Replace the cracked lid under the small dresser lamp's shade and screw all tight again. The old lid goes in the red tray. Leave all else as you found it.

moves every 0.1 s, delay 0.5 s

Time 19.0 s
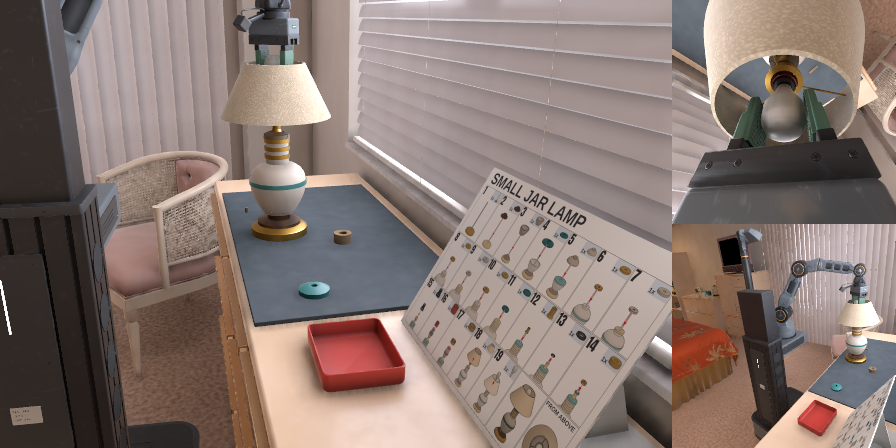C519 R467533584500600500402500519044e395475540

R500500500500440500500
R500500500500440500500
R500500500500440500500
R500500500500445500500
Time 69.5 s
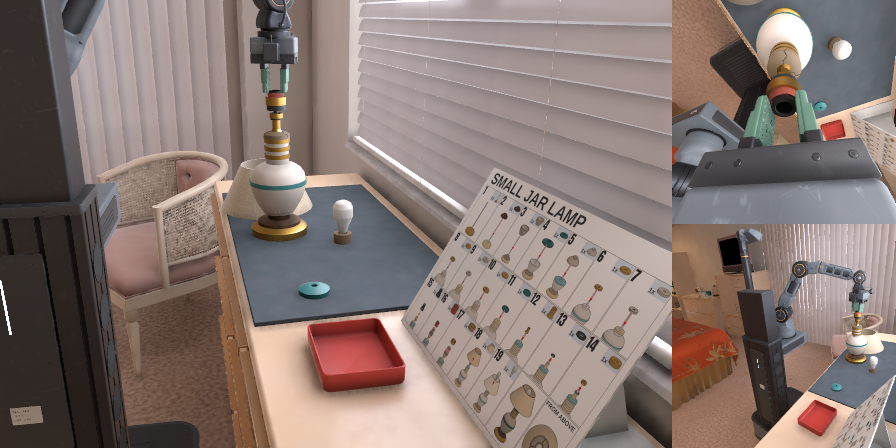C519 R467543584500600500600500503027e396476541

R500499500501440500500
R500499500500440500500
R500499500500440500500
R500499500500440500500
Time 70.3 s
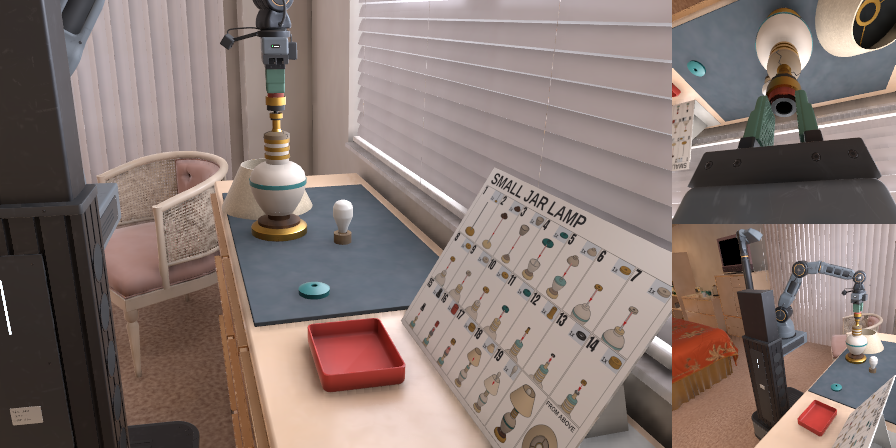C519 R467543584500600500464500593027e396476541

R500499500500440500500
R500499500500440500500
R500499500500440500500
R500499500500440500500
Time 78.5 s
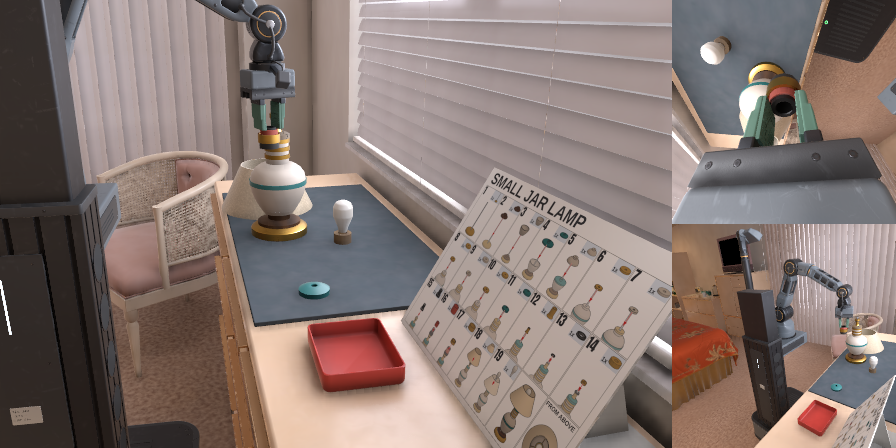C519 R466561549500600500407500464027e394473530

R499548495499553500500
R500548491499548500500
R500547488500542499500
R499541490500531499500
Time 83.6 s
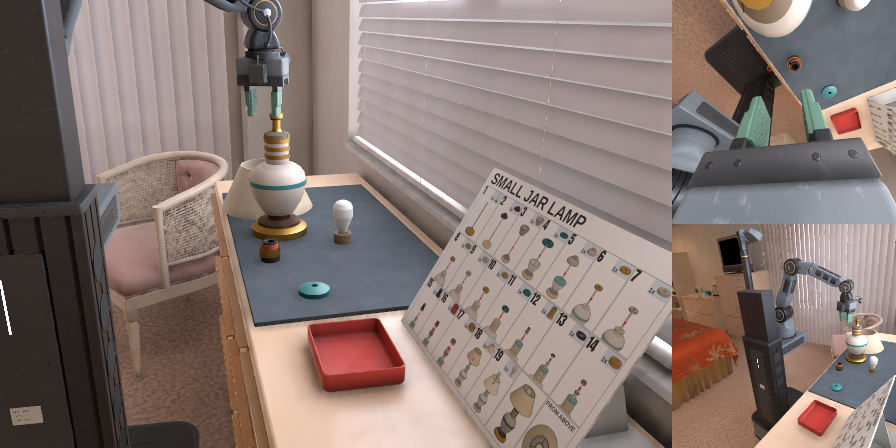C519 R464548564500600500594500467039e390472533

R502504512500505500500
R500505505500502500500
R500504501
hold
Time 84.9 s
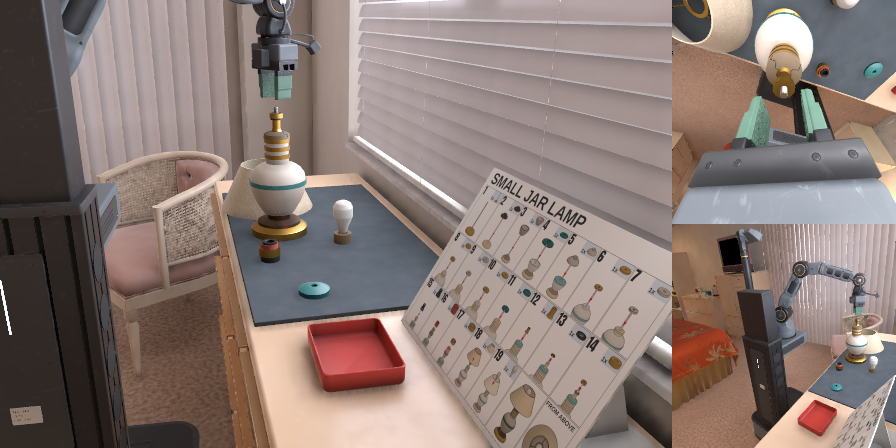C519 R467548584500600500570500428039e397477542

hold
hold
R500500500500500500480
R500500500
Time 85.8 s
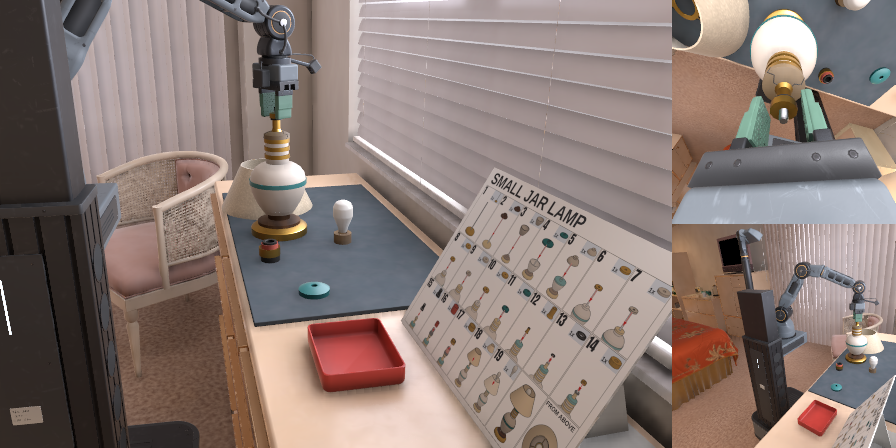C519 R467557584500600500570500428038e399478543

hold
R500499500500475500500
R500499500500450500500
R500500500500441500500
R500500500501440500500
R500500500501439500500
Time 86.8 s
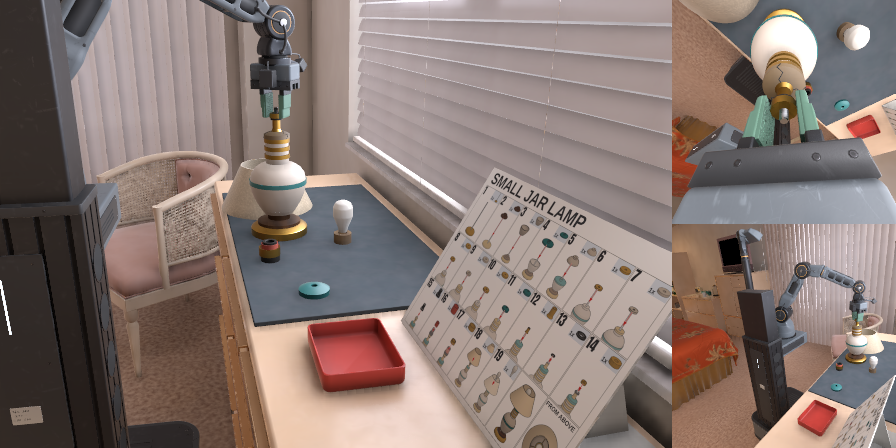C519 R467556584500600500599500489028e399478543

R500500500500439500500
R500500500500439500500
R500500499500441500500
R500500499500440500500
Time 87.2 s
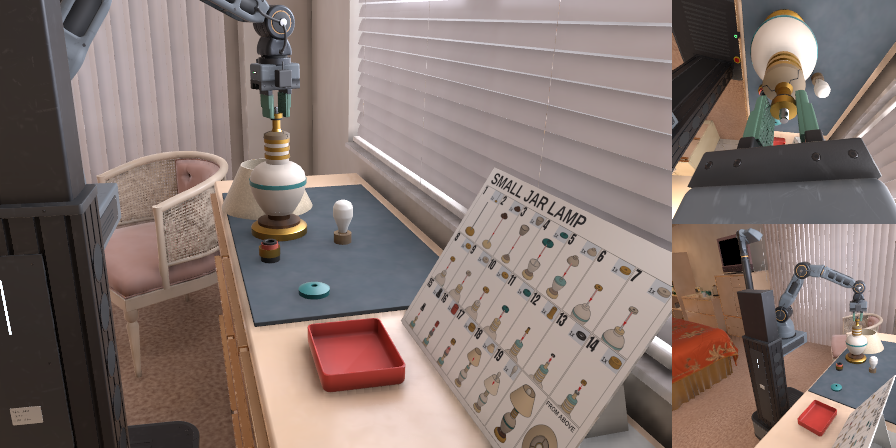C519 R467556584500600500570500571028e399478543

R500500499500440500500
R500500499500440500500
R500500499500440500500
R500500499500440500500
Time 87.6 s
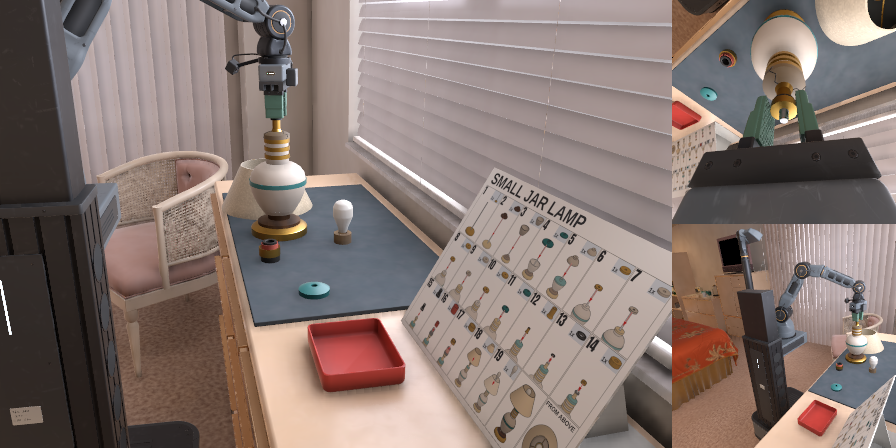C519 R467556584500600500487500599028e399478543

R500500499500440500500
R500500499500440500500
R500500499500440500500
R500500499500440500500
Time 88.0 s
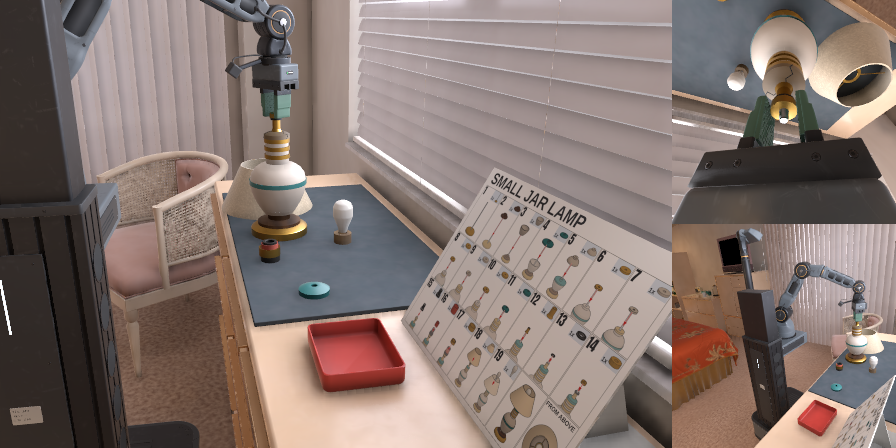C519 R467556584500600500415500552028e399478543

R500500499500439500500
R500500499500440500500
R500500499500440500500
R500500499500440500500
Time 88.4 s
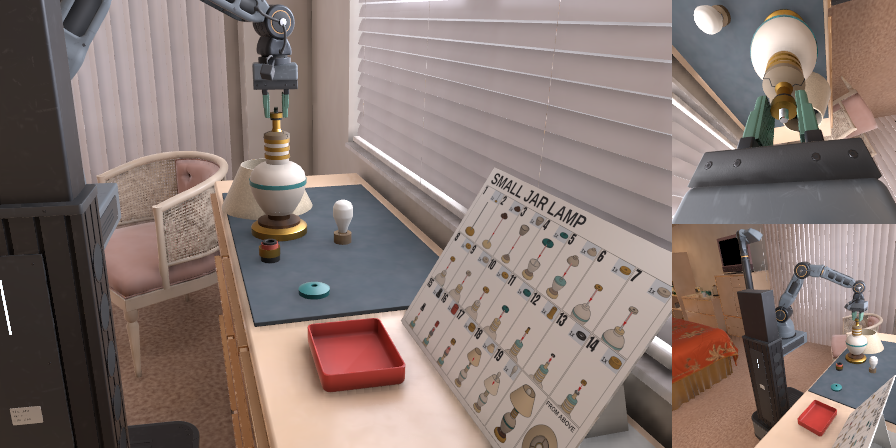C519 R467556584500600500406500466028e399478543

R500500499500444500500
R500500499500465500500
hold
hold
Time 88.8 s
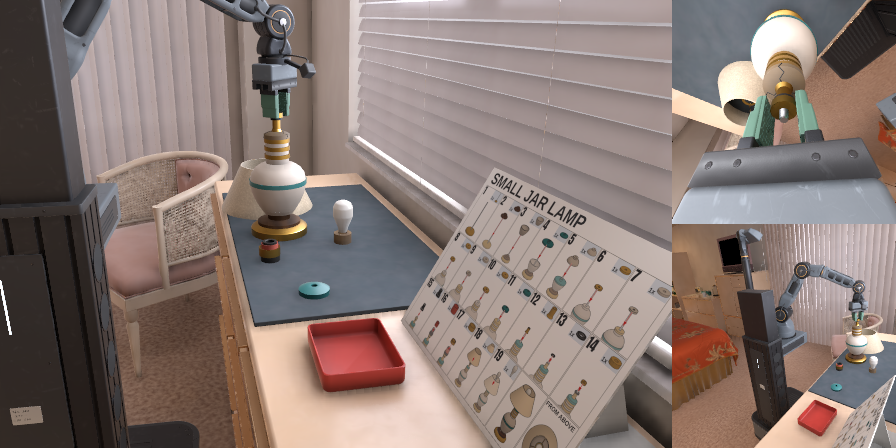C519 R467556584500600500468500405028e399478543

hold
R500500500500500500510
hold
hold
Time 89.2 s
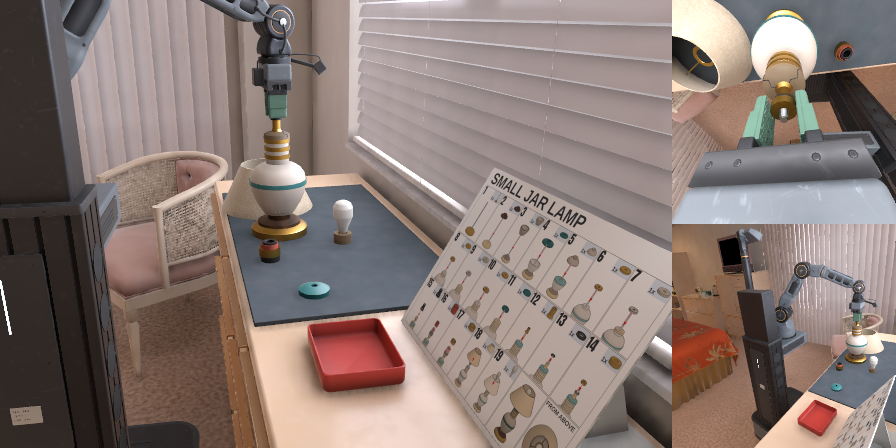C519 R467556584500600500532500405028e399478543

hold
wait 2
R500500500500514500500
R500500500500537500500
R500500500500554500500
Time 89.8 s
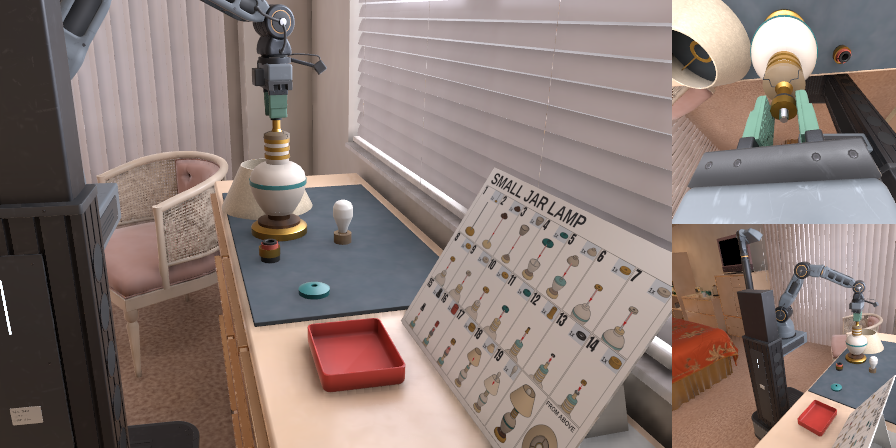C519 R467556584500600500533500406037e399478543

R500499500500560500500
R500499500500560500500
R500500500500560500500
R500500500500559500500
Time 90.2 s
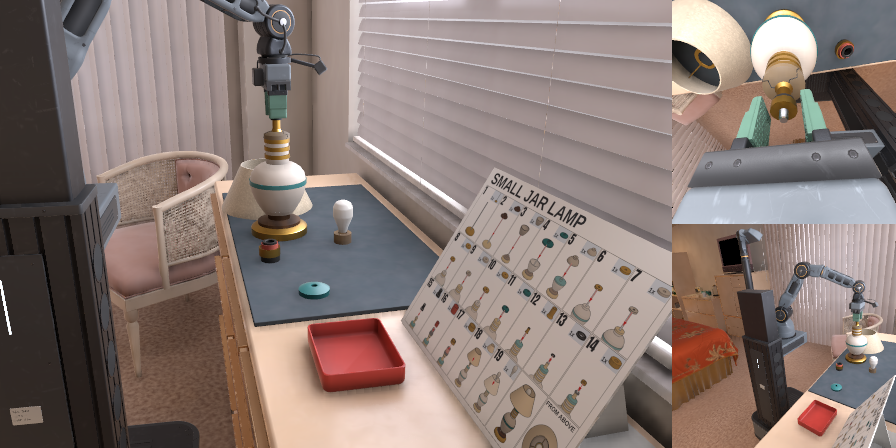C519 R467556584500600500508500400038e399478543

R500500500500559501500
R500500500500560501500
R500500500500560500500
R500500500499560500500
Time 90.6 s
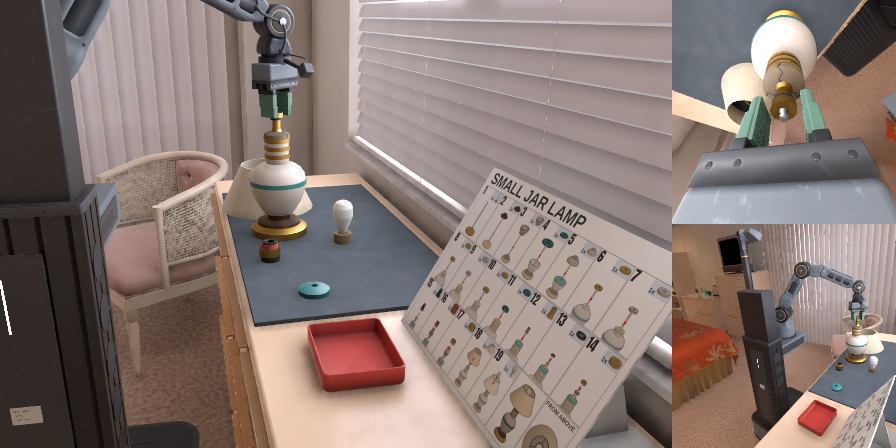C519 R467556584500600500435501424038e399478543

R500500500500560500500
R500500500500560500500
R500500500500560500500
R500500500500559500500
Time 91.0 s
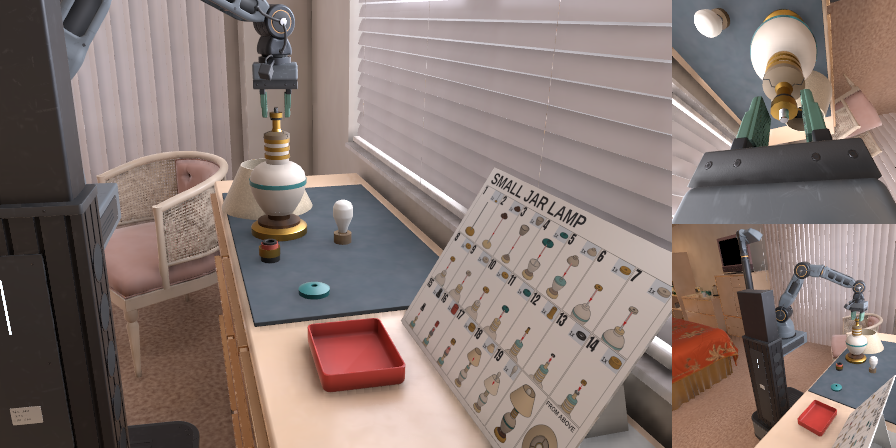C519 R467556584500600500400500503038e399478543

R500500500500559500500
R500500500500560500500
R500500500500560500500
R500500500500560500500
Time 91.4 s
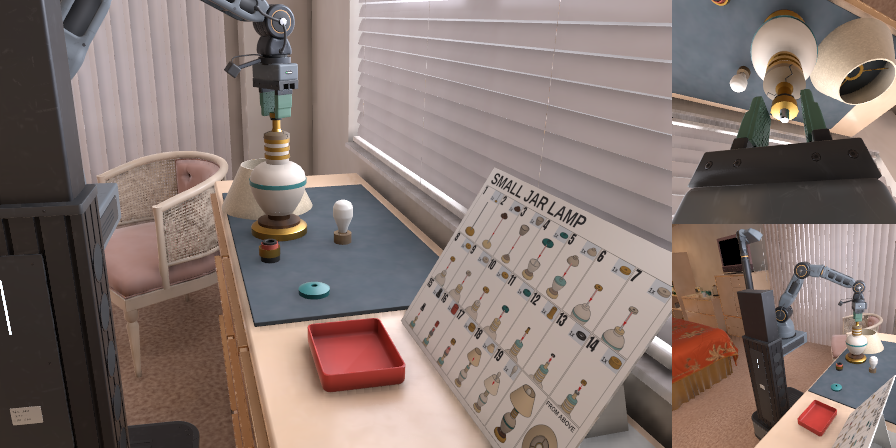C519 R467556584500600500449500586038e399478543

R500500500500560500500
R500500500500560500500
R500500500500559500500
R500500500500560500500
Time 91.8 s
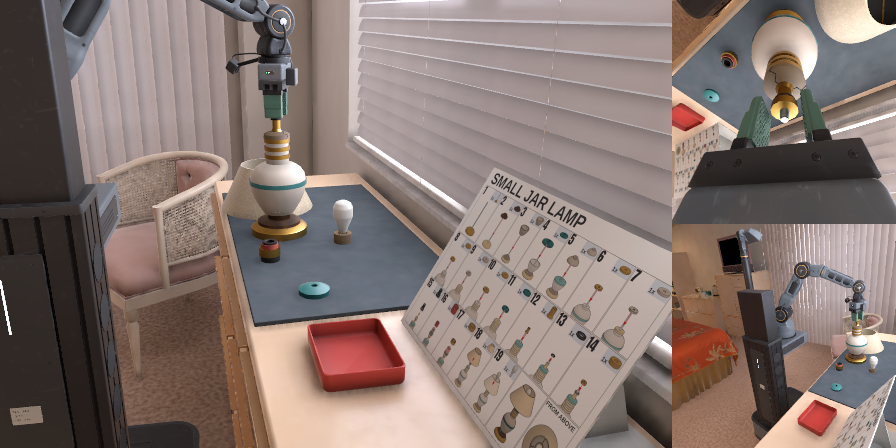C519 R467556584500600500535500594038e399478543

R499500500500559500500
R499500500500560500500
R500499500500559500500
R500500500500546500482
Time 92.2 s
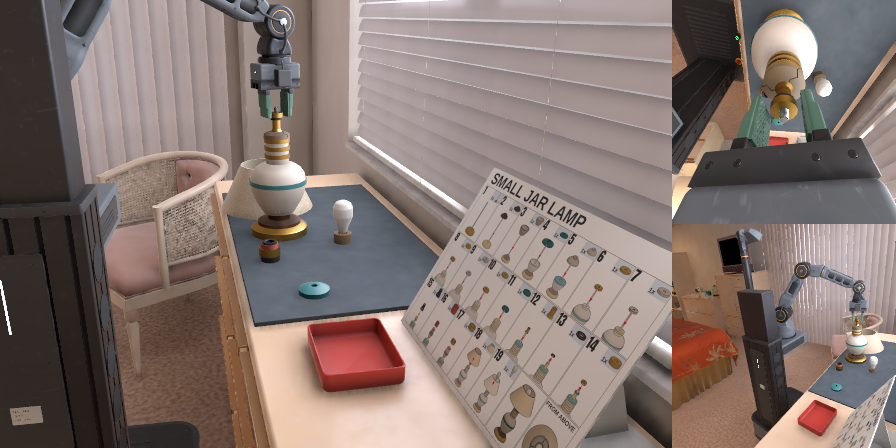C519 R467556584500600500595500531038e399478543

R500500500500523500500
hold
hold
hold
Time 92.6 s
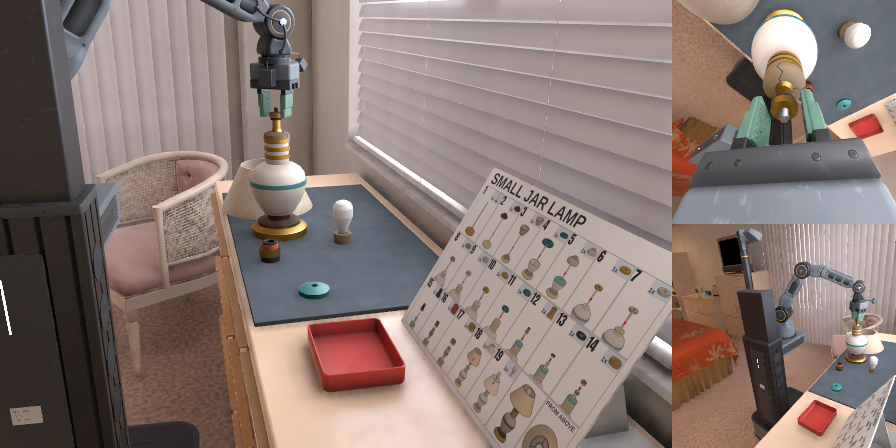C519 R467556584500600500584500445038e399478543

hold
hold
hold
R500500500500486500500
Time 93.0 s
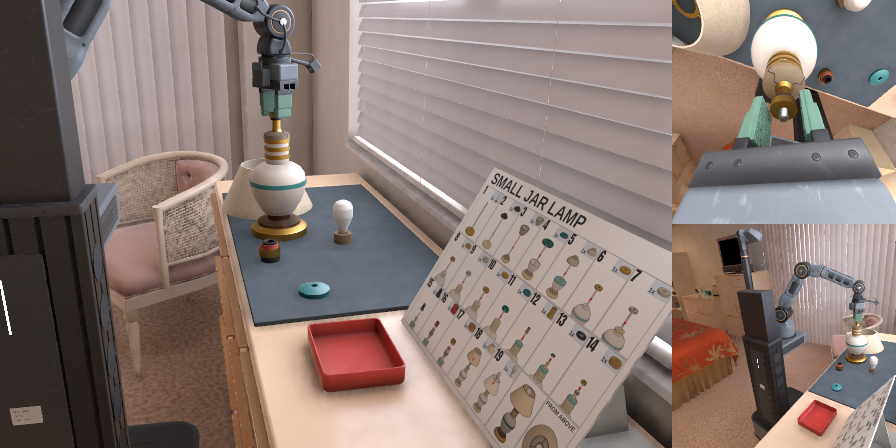C519 R467556584500600500571500429029e399478543

R500500500500463500500
R500500500500447500500
R500500500500441500500
R500500500500440500500
R500500500500439500500
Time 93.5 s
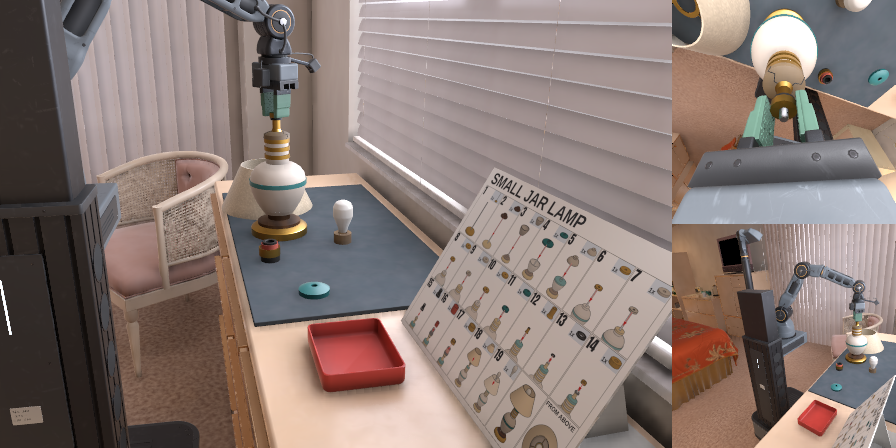C519 R467556584500600500576500436028e399478543

R500500500500440500500
R500500500500440500500
R499500500501440500500
R499500500501440500500
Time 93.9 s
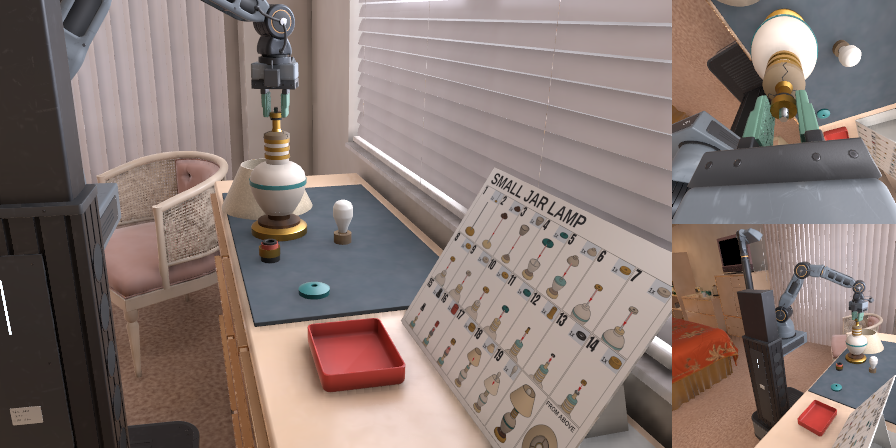C519 R467556584500600500599500514028e399478543

R499500500500440500500
R499500500500440500500
R499500499500439500500
R499500499500440500500
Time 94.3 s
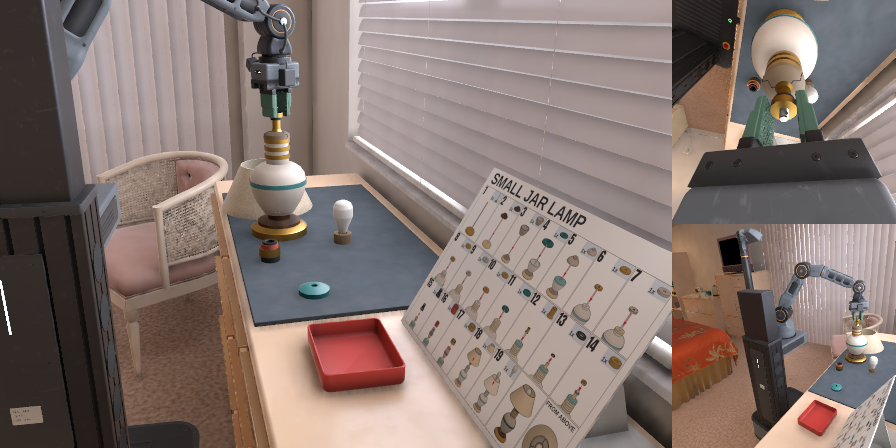C519 R467556584500600500551500586028e399478543

R499500499500440500500
R499500499500440500500
R499500499500439500500
R499500499500440500500
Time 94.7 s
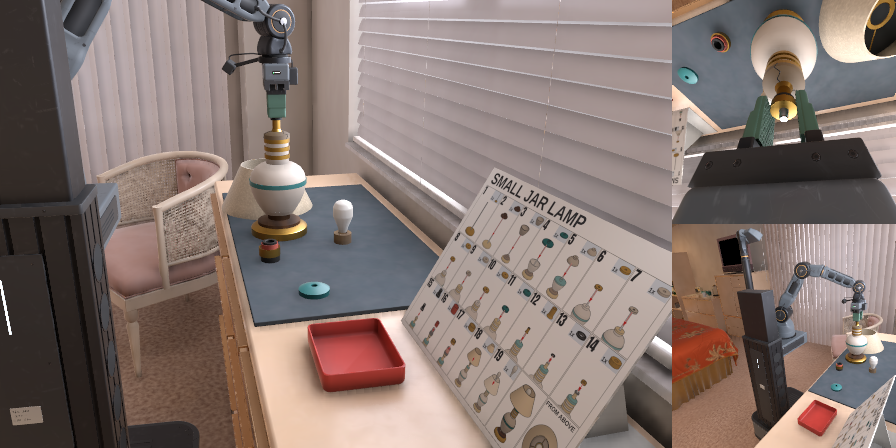C519 R467556584500600500464500593028e399478543

R500500499500441500500
R500500499500440500500
R500500499500440500500
R500500499500440500500
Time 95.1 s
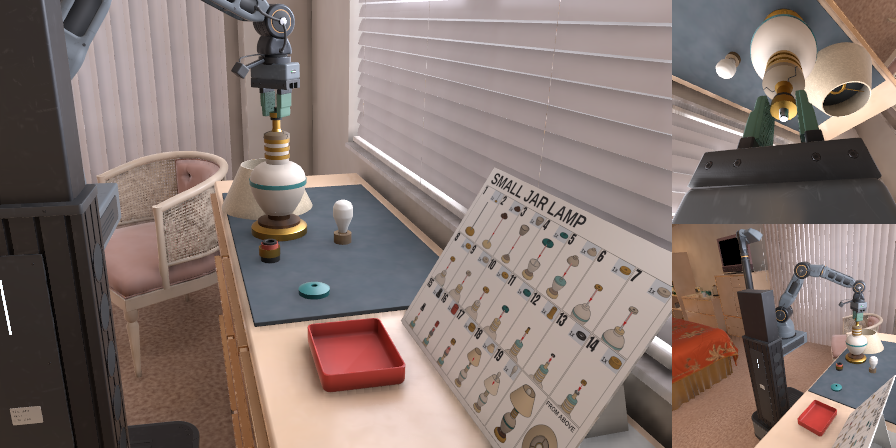C519 R467556584500600500404500529028e399478543

R500500499500440500500
R500500499500440500500
R500500499500440500500
R501500499500440500500
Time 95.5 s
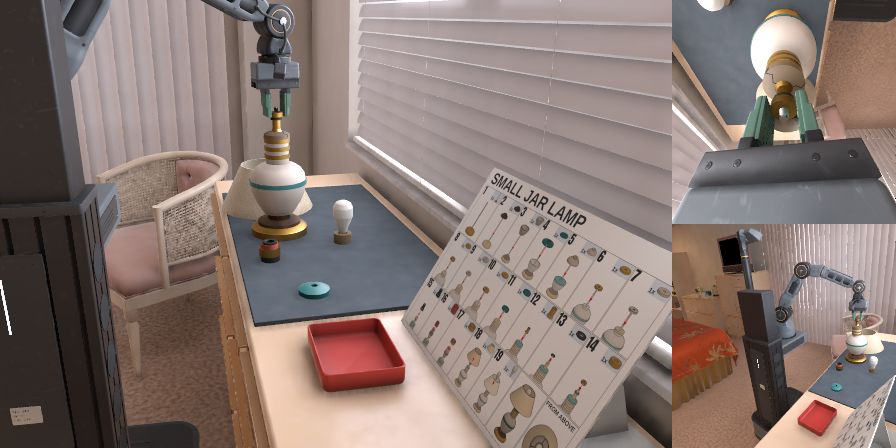C519 R467556584500600500417500444028e399478543

R501500499500454500500
R501500500500477500500
hold
hold
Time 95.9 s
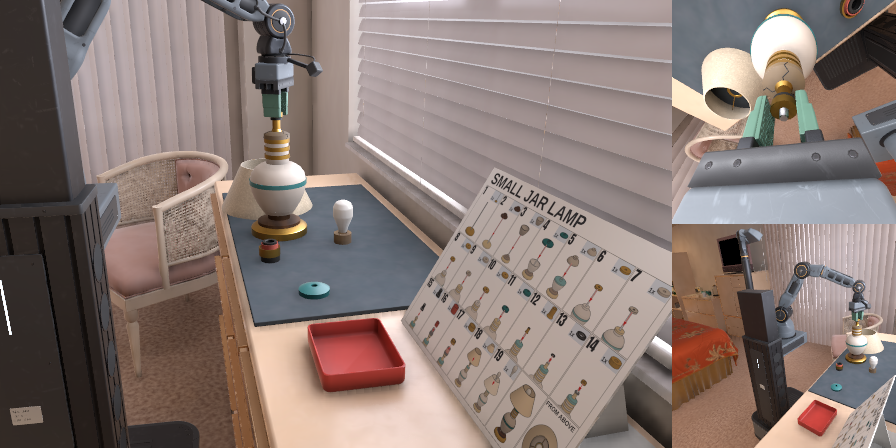C519 R467556584500600500493500400028e399478543

R501500500500500500510
hold
hold
hold
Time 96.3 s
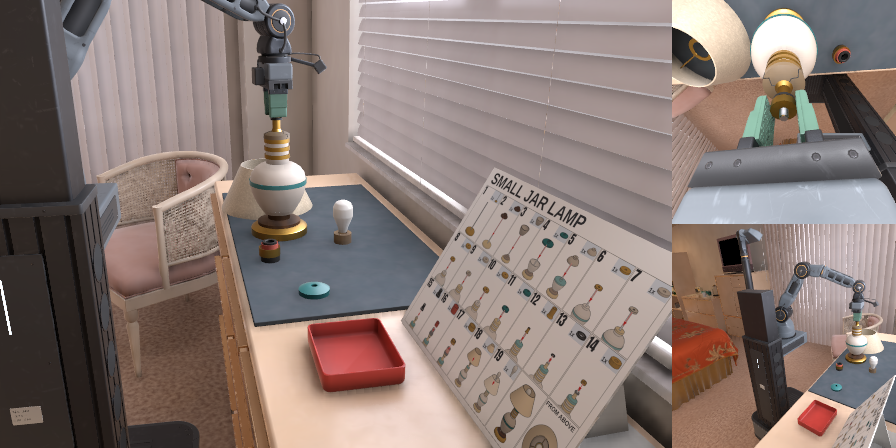C519 R467556584500600500535500406028e399478543

hold
R500500500
R499500500500505500500
R500500500500526500500
R500500500500548499500
R500500500500558500500
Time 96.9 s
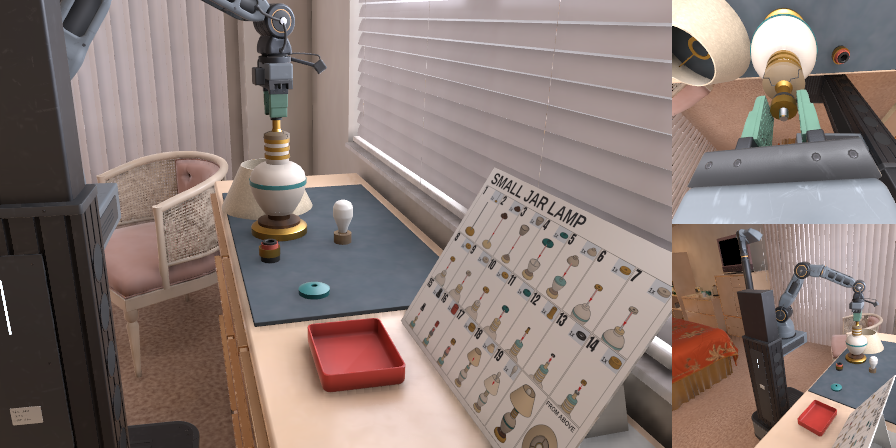C519 R467556584500600500535500406038e399478543

R499499500500559500500
R500500500500560500500
R500500500500561500500
R500500500500560500500
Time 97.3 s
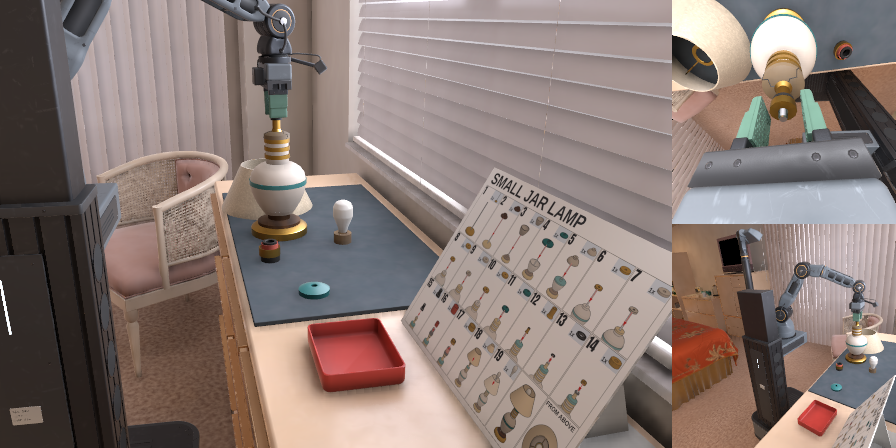C519 R467556584500600500509500400038e399478543

R500500500500560500500
R500500500500560500500
R500500500500560501500
R500500500500560501500
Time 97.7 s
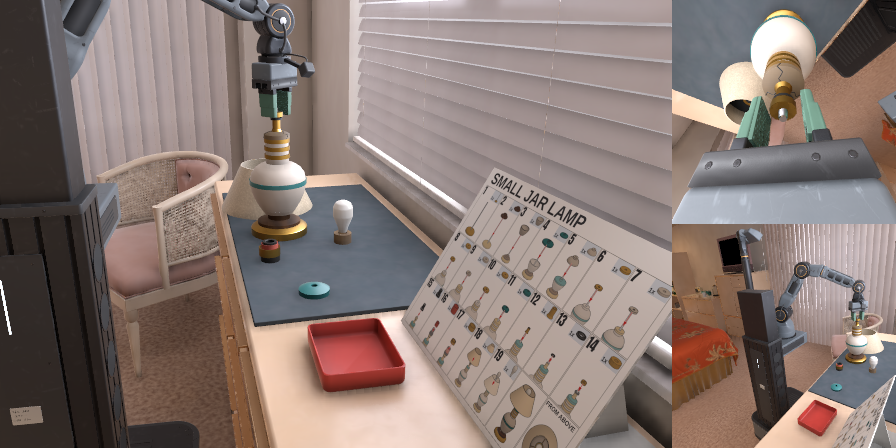C519 R467556584500600500429500430038e398478543

R500500500500561500500
R500500500499560500500
R500500501500560500500
R500500501500560500500
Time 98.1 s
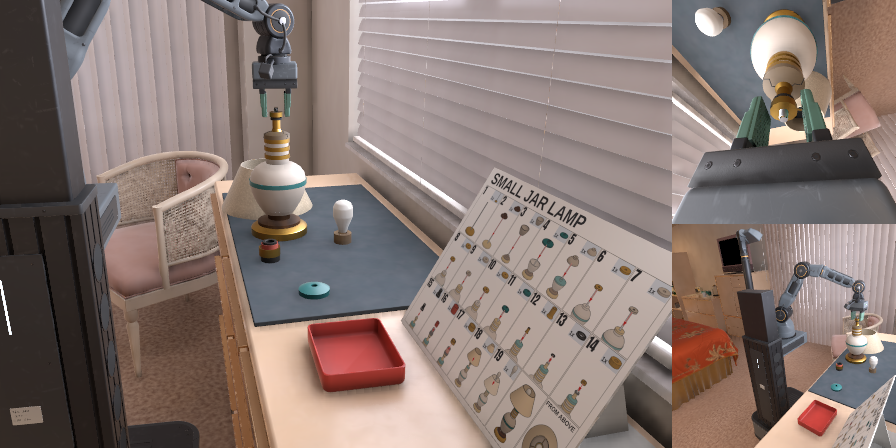C519 R467556584500600500400500501038e398478543

R500500500500561500500
R500500500500560500500
R500500500500560500500
R500500500500560500500
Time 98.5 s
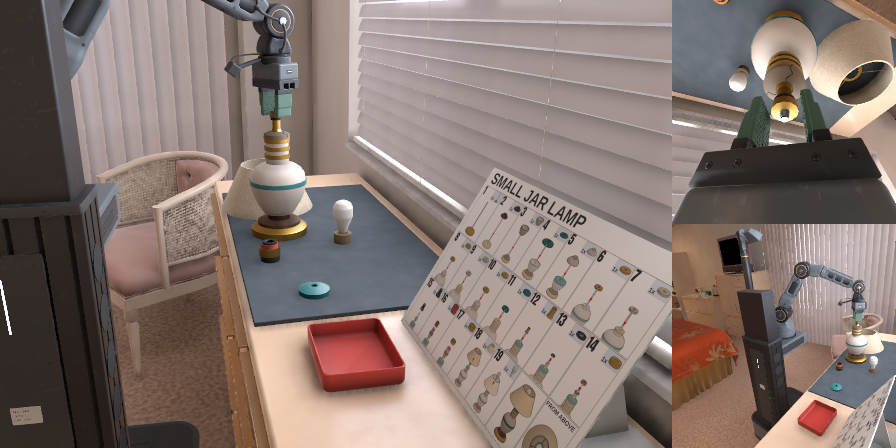C519 R467556584500600500447500585038e399478543

R500500500500561500500
R500500500500559500500
R500500500500559500500
R500499500500561500500
